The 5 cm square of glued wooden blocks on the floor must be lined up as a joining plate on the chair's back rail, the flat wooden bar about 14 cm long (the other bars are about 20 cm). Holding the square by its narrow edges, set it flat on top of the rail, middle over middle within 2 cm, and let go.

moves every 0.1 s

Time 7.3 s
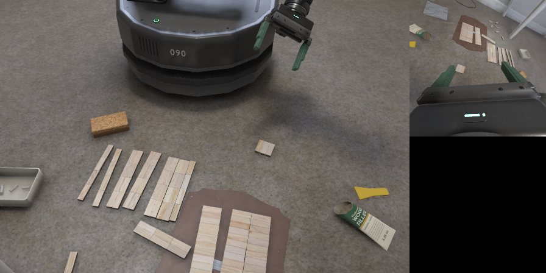C547 R544622435462553424411456514110e584506453

R500499500
R499501497500500499500
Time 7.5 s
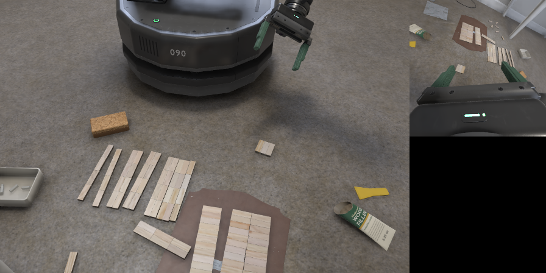C547 R544622435462553424411456514110e584506453

R499504493501501498500
R499512486503503496500
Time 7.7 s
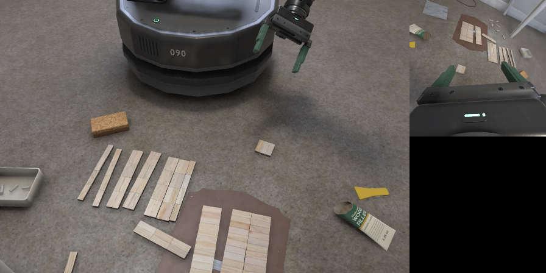C547 R544624432462555425410458514110e582507451

R499521479505505493500
R499529477507507490500
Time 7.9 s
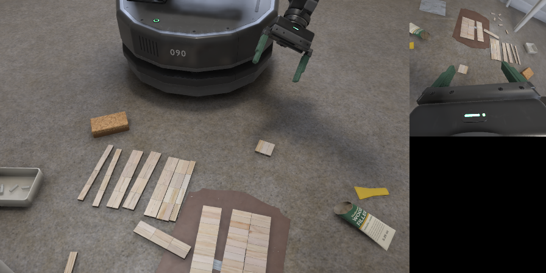C547 R543630427462560430409463517110e577507446

R500534479508508487466
R500536482508508486500
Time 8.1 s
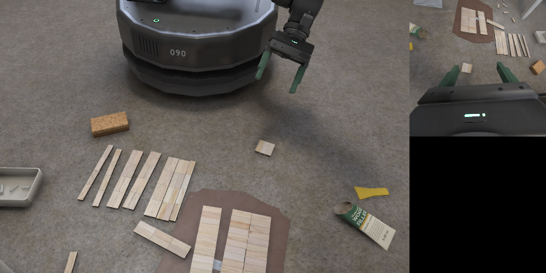C547 R543638423464568436407471521078e570509440

R500536485509508487500
R501536487509509487500
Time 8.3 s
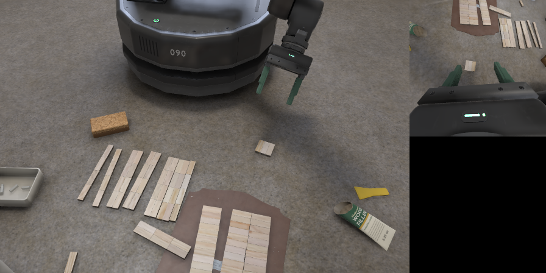C547 R543646419467575443406478525076e564512435

R501537489509509486500
R500538490509509486500
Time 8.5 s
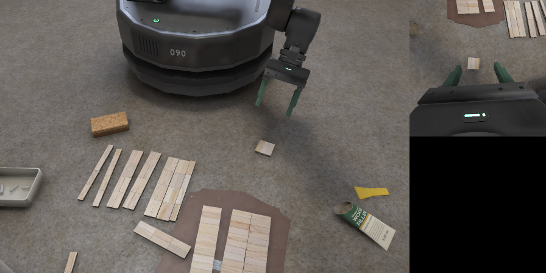C547 R544654417472582451406486531076e558516431

R500540491509508486500
R500539491508507487500
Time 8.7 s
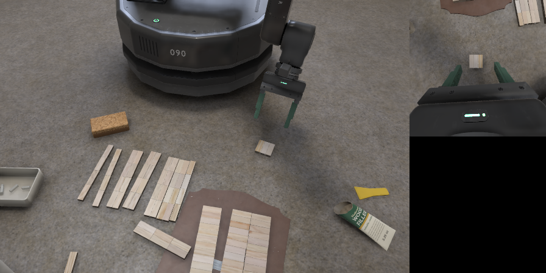C547 R544664415478588458407493536076e552521427

R499537492507506489500
R499530494505505493500
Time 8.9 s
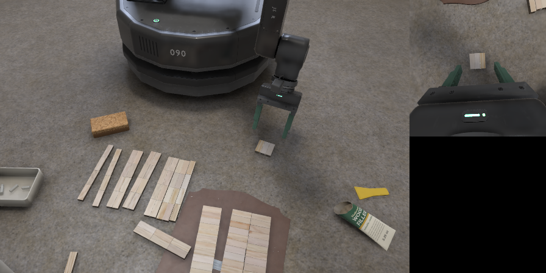C547 R543672413482591463408498540076e546527425

R499520496503503496500
R499510498
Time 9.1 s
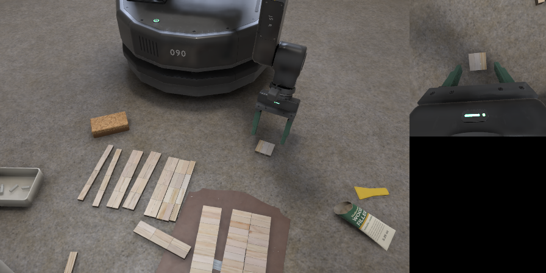C547 R543675412483592465409499542076e544531424

R500503499
R500501500
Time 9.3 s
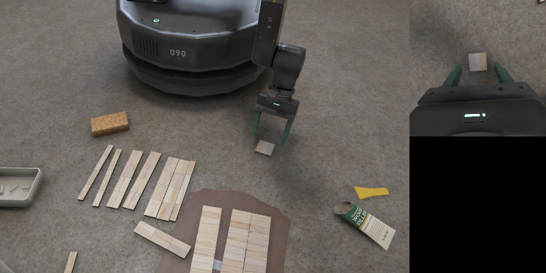C547 R543676412484592465409500542076e543532424

hold
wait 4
R500498500
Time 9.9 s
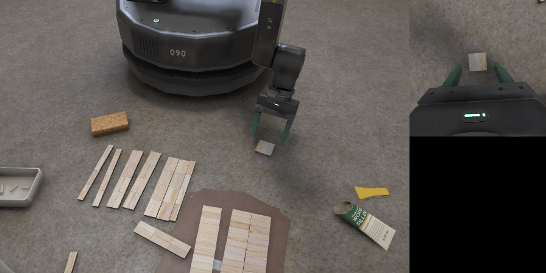C547 R543676412484592465409500541076e543532424

hold
hold
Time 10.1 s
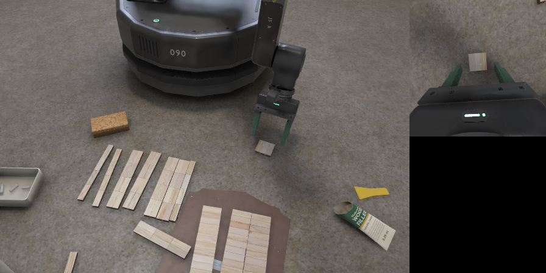C547 R543676412484592465409500541076e543532424

R500500500
R499503499500500499500
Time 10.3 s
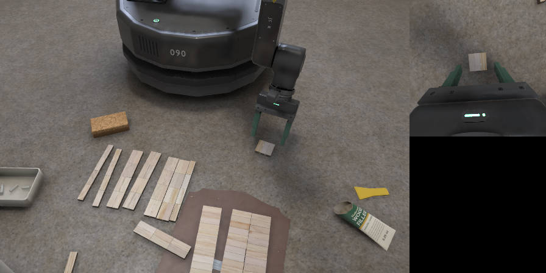C547 R543676412484592465409500541076e543532424

R499506498501500499500
R499510498503500499500
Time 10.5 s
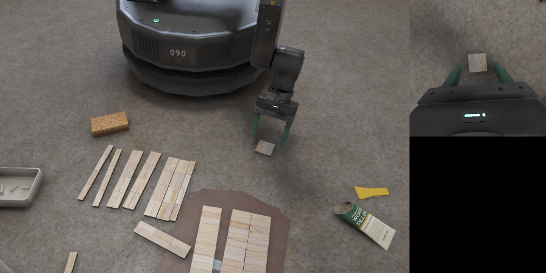C547 R543678412484593466409500541076e542533423

R499512498504500498500
R499509499
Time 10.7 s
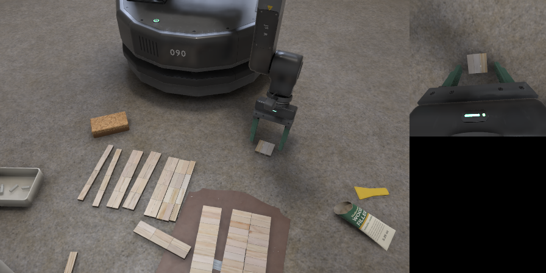C547 R542681411486594469409500542076e541535423

R500506499
hold
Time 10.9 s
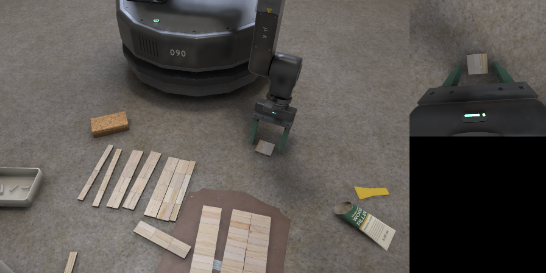C547 R542682411486594469409500541076e540536423

R500501500
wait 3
R500499500500500500460
R500499500500500500460
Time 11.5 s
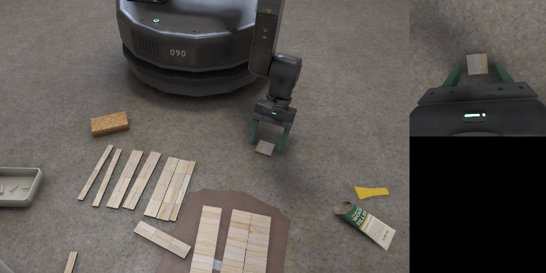C547 R542682411486594469409500541076e540537423

R500499500500500500460
hold
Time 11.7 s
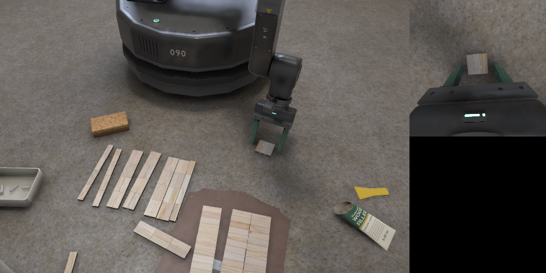C547 R542682411486594469409500541061e540537423

R500500500500500500460
R500500500500500500490
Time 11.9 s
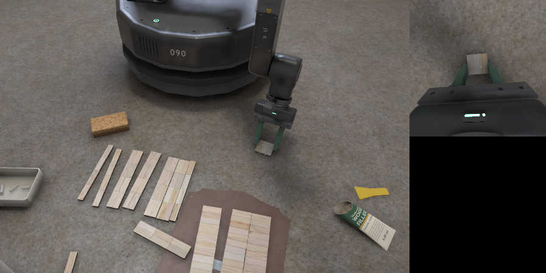C547 R542682411486594469409500541046e540537423

R500497500500500500490
R499491499500500500490
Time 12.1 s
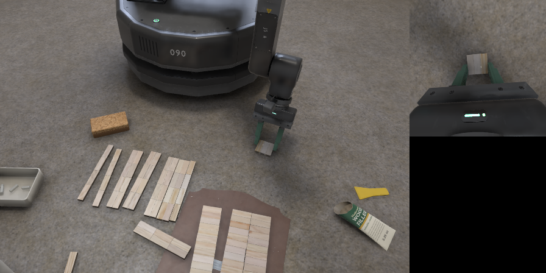C547 R542682411486594469409500541046e540536423

R496482496500501500500
R490472491500505500500
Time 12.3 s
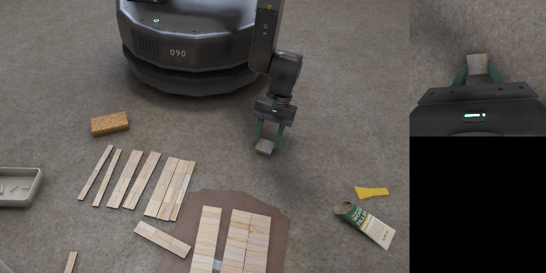C547 R542678411486594469409500542046e540533422

R481469481500510500500
R471472472500514500500
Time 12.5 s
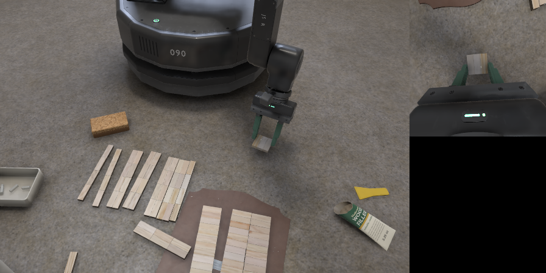C547 R538671407484594470412500548046e537526421

R467478468500516500500
R467485468500516500500
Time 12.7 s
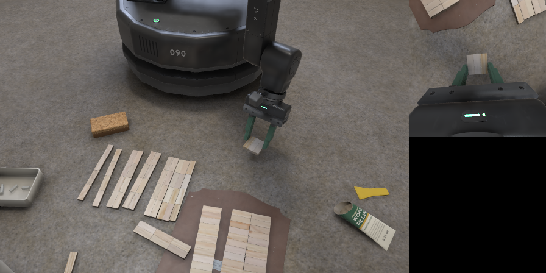C547 R531666400481594473419500559046e532521420

R468491470500514501500
R470494471500512501500
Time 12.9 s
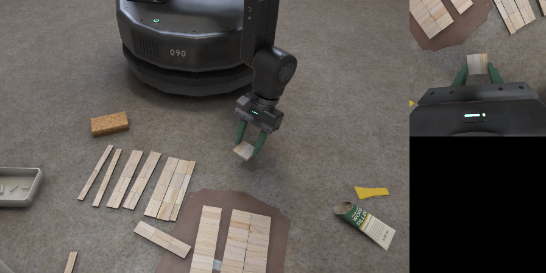C547 R523664393478594476426500567046e529520419

R471496472499510501500
R472497472499508501500
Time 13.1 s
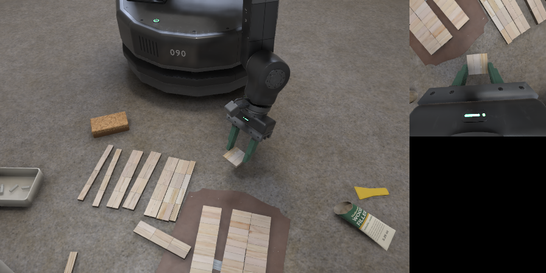C547 R517664387476594477431500573046e527520419

R471498470500506501500
R471500469
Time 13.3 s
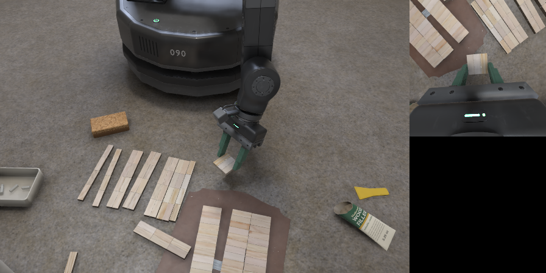C547 R511663380475594478435500576046e525521419

R471501470
R470502470500497501500
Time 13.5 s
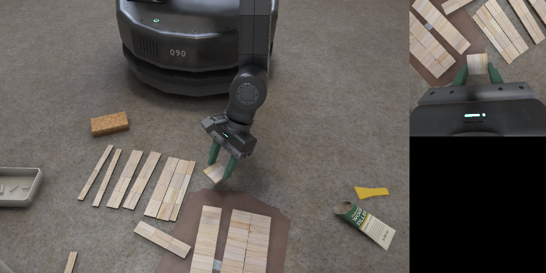C547 R504664373475594479435500576046e522523418

R472503470500494500500
R474503471499493500500
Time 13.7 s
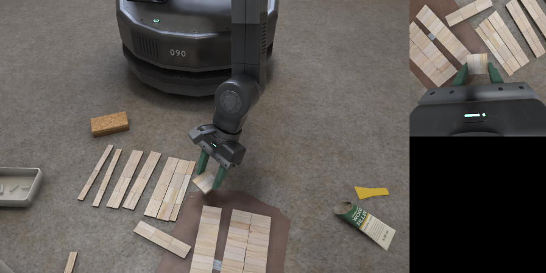C547 R498664367476594478432500573046e518526417

R476504473499492501500
R477504474500490501500
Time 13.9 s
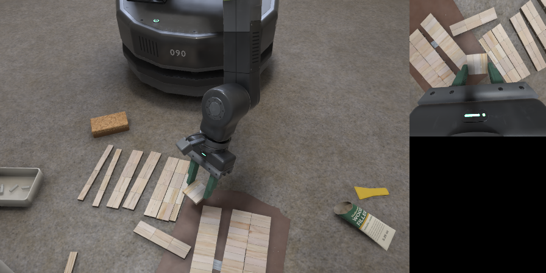C547 R492665361477594476428500569046e514530417

R478505476500490500500
R478505476499490500500
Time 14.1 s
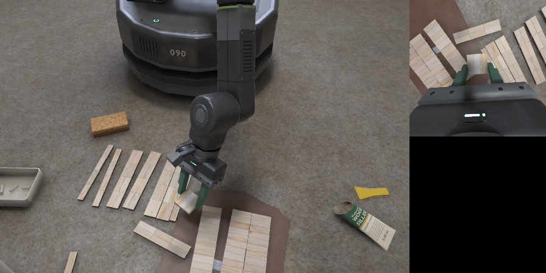C547 R487667355479594474423500564046e511533417

R479507477500490500500
R478508476500491500500
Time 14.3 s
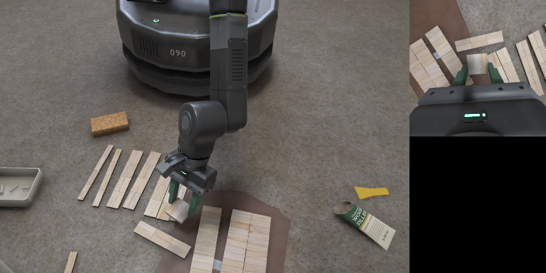C547 R483668350481594473418500558046e507538418

R479510477499491500500
R481511479499492500500
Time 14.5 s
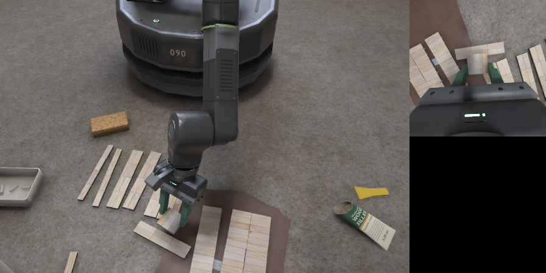C547 R478671345483594471415500552046e504545418

R486510484500494500500
R491507491
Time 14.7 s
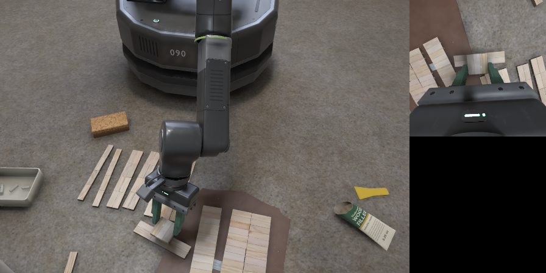C547 R474673341484594471412500548046e502552420

R495504496
R498501498
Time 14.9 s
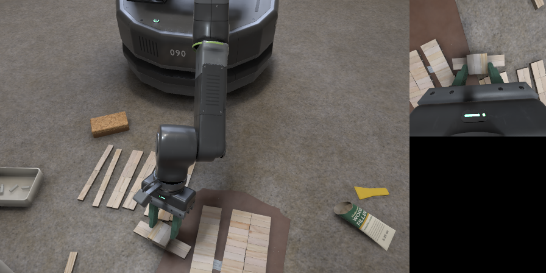C547 R473674340485594471412500547046e501555421

R500500499
hold
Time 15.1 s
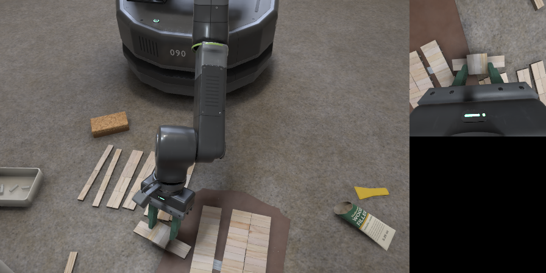C547 R473675340485594471412500547046e501555421

hold
R500499500
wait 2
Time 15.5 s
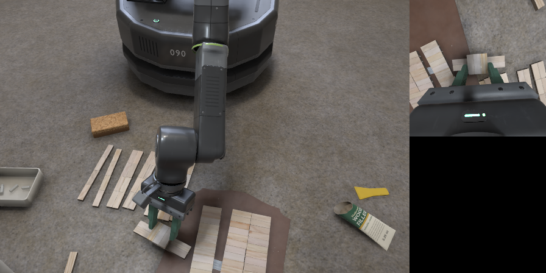C547 R473675340484594471412500547046e501556421

R499502501499500500500
R499505501
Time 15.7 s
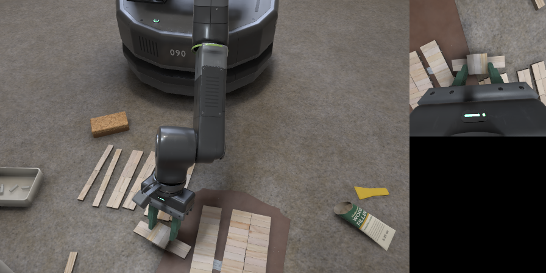C547 R473676340485594470412501547046e501556421

R499508502499499499500
R499509501
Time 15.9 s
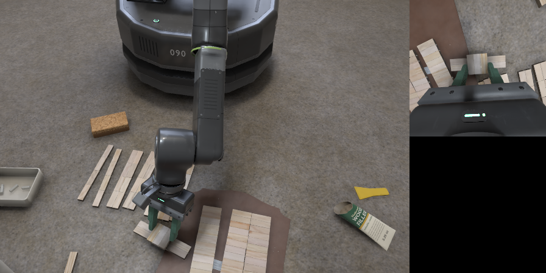C547 R473678340486594469412502547046e501558422

R500507500
R500505500499500500500
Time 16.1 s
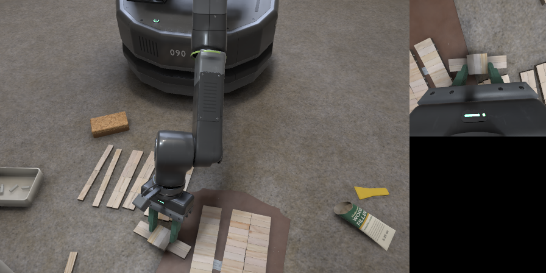C547 R473679340486594469412502547046e500561423

R500502500
hold
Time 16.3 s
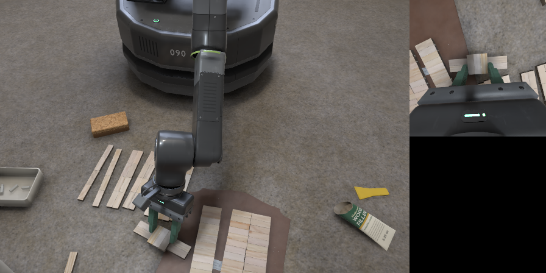C547 R473679340486594468412502547046e500561423

hold
R500501501501500500514
R500500501501500500524
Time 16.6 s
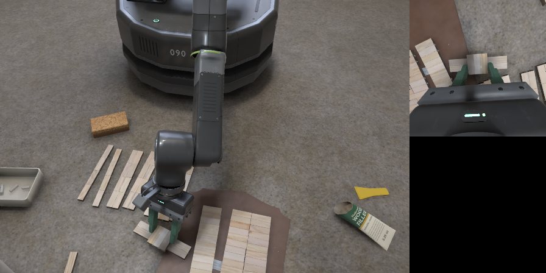C547 R473679340486594468412502547046e500561423

hold
hold
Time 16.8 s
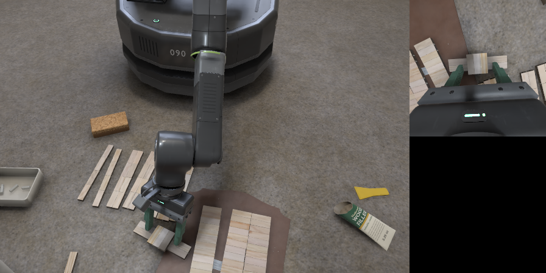C547 R473680340486594469412502547070e500561423

hold
R500498500
R500495501
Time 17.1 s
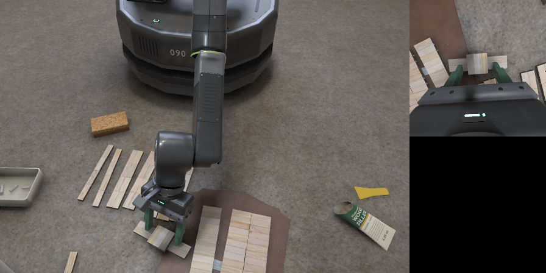C547 R473680340486594469412502547070e500561423

R500491502
R501484503
